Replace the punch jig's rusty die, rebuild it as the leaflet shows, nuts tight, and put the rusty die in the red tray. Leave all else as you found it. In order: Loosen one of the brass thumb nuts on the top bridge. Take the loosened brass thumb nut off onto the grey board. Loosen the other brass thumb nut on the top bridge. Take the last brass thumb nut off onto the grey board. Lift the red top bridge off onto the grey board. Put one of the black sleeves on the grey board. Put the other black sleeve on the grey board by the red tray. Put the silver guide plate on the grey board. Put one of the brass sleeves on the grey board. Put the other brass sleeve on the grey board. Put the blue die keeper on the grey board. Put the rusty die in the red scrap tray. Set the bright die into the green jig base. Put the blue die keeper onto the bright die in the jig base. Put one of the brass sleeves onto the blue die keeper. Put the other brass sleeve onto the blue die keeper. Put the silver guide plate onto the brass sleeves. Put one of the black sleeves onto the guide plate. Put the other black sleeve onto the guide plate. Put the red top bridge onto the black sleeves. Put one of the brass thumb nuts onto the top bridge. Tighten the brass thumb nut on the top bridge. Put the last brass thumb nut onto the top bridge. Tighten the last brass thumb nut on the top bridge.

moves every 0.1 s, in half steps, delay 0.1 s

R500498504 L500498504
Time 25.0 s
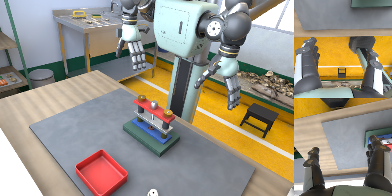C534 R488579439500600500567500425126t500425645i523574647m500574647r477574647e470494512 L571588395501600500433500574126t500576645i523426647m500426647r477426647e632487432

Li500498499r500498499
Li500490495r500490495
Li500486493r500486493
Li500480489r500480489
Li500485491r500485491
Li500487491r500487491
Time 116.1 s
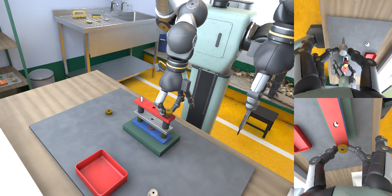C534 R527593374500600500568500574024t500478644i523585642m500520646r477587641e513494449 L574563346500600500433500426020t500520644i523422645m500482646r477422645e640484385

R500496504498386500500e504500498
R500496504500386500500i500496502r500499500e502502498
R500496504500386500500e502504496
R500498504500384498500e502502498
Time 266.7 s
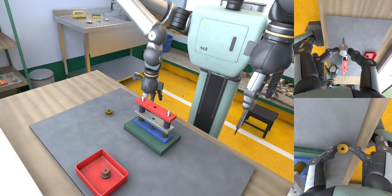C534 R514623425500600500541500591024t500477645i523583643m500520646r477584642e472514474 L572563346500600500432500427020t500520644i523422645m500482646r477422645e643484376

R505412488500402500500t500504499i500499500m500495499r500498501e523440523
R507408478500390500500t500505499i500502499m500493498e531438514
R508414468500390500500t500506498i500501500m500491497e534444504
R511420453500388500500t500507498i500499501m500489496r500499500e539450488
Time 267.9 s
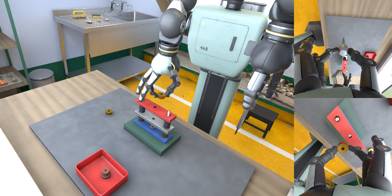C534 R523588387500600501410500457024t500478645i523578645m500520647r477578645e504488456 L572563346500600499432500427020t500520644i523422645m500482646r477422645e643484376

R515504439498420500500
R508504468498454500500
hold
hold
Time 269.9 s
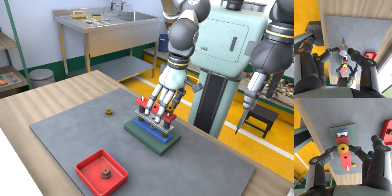C534 R528592375500600500426500433024t500478645i523578645m500520647r477578645e512491447 L572563346500600500432500427020t500520644i523422645m500482646r477422645e643484376

R498500504
hold
hold
R502504500
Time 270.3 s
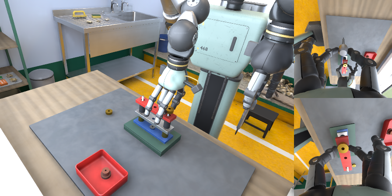C534 R528592375500600500426500433024t500478645i523578645m500520647r477578645e511491447 L572563346500600500432500427020t500520644i523422645m500482646r477422645e643484376

R504508498500508500500
R502504500500550500500
R500500500498594500500
R500500500498616500500
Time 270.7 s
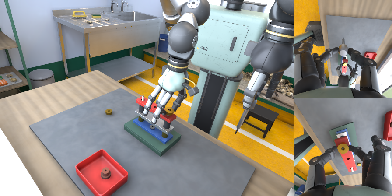C534 R528593375500600500404500473024t500478645i523578645m500520647r477578645e509494446 L572563346500600499432499427020t500520644i523422645m500482646r477422645e643484376

R502498500500620500500
R500498500500622500500
R500498500500620502500
R500498500498622502500
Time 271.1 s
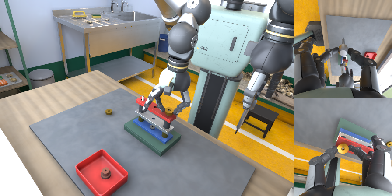C534 R529593375500600501419500558025t500478645i523578645m500520647r477578645e504500444 L572563346500600499432499427020t500520644i523422645m500482646r477422645e643484376

R500498502498620500500
R498498502498620500500e492514494
R498498502500614500500e502506494
R500496502500616502500e506500496
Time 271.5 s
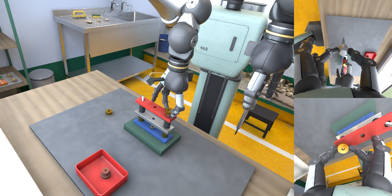C534 R529593375500600500492500600024t500478644i523578645m500520647r477578645e501504443 L572563346500600500432499427020t500520644i523422645m500482646r477422645e643484376

R498498502500618500500e502504496
R498498502500616500500e502502498
R498498504500616500500e502504496
R500498504500614500500e502502496
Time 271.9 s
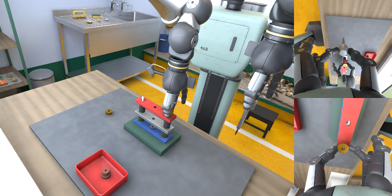C534 R529593375500600500563500578024t500478644i523578645m500520647r477578645e501504443 L572563346500600500432500427020t500520644i523422645m500482646r477422645e643484376

R500498504500612500500e502502496 Lm500519492
R500498504500614500500e502504496
R500498504500616500500e504502496
R500498504500614500500e504502496
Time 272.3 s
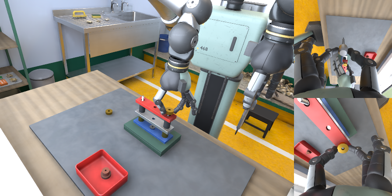C534 R528593375500600500600500504024t500478644i523578645m500520647r477578645e501504443 L572563346500600500432500427020t500520644i523422645m500482646r477422645e643484376

R502498504500612500500e504500498
R502498504500614500500e504502496
R502498504500614500500e502502496
R502498504500616500500e502502496
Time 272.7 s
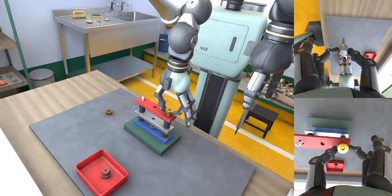C534 R528593375500600500569500428024t500478644i523578645m500520647r477578645e501504443 L572563346500600499432500427020t500520644i523422645m500482646r477422645e643484376

R502498502500614500500e500506496
R502498502500614500500e502502498
R502498502498616500500e500506496
R504498502498604502500
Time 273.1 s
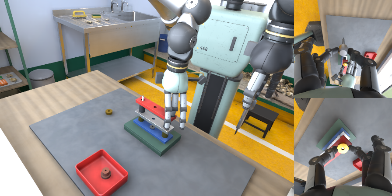C534 R528593375500600500481500402024t500478644i523578645m500520647r477578645e501504443 L572563346500600499432499427020t500520644i523422645m500482646r477422645e643484376

R504498502500560500500
R502498500
hold
R502498500498500500500
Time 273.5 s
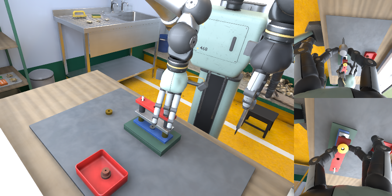C534 R528593375500600501464501407024t500478645i523578645m500520647r477578645e500506442 L572563346500600499432500427020t500520644i523422645m500482646r477422645e643484376

hold
hold
R504498500500496500500t500506498m500491497e508494498
R504498500500486500500t500502499m500497499e512488499
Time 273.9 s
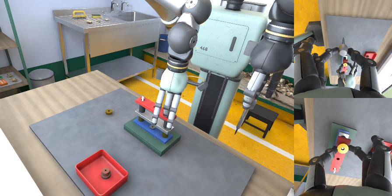C534 R528593375500600500465500406025t500478645i523578645m500520647r477578645e501505442 L572563346500600499432500427020t500520644i523422645m500482646r477422645e643484376

R504498500500446500500t500499500m500501500
R504498502500404498500e516478505
R504498502500382498500t500499500m500501500
R500498502498378500500m500501500
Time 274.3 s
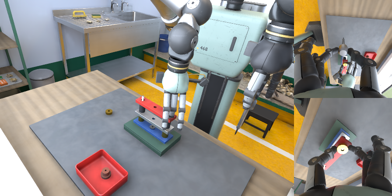C534 R529593375500600500533500406028t500476645i523578645m500521647r477578645e504501444 L572563346500600500432500427020t500520644i523422645m500482646r477422645e643484376

R500498504498380500500t500499500m500502500e522474507
R498498504500380500500t500499500
R498498502500382500500e528474504
R500500504500382498500i500505498m500502500r500504498
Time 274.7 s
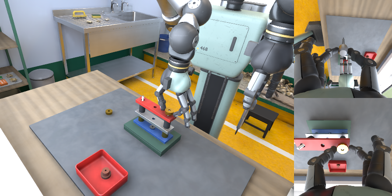C534 R529593375500600500594500466031t500475645i523578645m500523647r477578645e509495445 L572563346500600500432500427020t500520644i523422645m500482646r477422645e643484376

R500498504500378498500t500501500i500514492m500501500r500514492e530474506
R500498504500380500500t500501500i500514492r500517491
R500498504500382500500i500513492r500515491
R500498504500382498500t500499500i500512491r500511492
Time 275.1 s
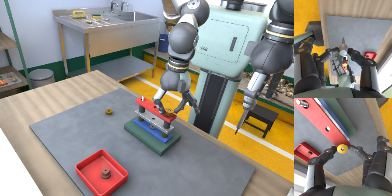C534 R529593375500600500590500543031t500475645i523592638m500524647r477595636e515489447 L572563346500600500432500427020t500520644i523422645m500482646r477422645e643484376

R498498504500382498500t500499500i500509493e534480504
R498500504500382500500r500502498
R500498504498382500500i500504497
R500498504498384498500r500503498
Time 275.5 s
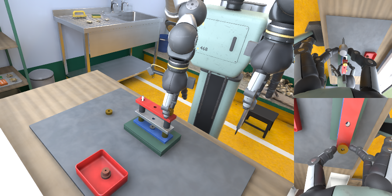C534 R529593375500600500523500597032t500474645i523601631m500524647r477594636e523485448 L572563346500600500432500427020t500520644i523422645m500482646r477422645e643484376

R498498504500388498500i500502498e510498497
R498498502500388500500e498504494
R498498502500386500500r500504497e496506494
R500498502500386498500i500503498r500504497e498504496
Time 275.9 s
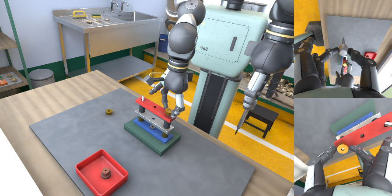C534 R528593375500600500442500581032t500474645i523600631m500524647r477597634e524484448 L572563346500600500432500427020t500520644i523422645m500482646r477422645e643484376

R500498502500386498500r500504497e500504496
R500498502500384500500i500502498r500504496e500504496
R500498504500386500500e500504496
R500498504500388498500e500502498
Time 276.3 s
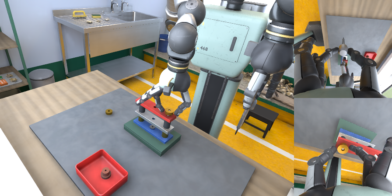C534 R528593375500600500400500499032t500474645i523603629m500524647r477601630e524484448 L572563346500600500432499427020t500520644i523422645m500482646r477422645e643484376

R498498502500388498500e498504498
R498498502498386498500
R500498502498408500500
R500498504500454500500
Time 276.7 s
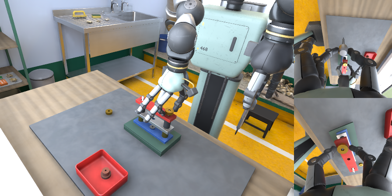C534 R528593375500600500426500433032t500474645i523603629m500524647r477602629e527483449 L572563346500600500432500427020t500520644i523422645m500482646r477422645e643484376

R500498504500488500500
hold
hold
R498498502500502500500t500503500m500496500e488508495
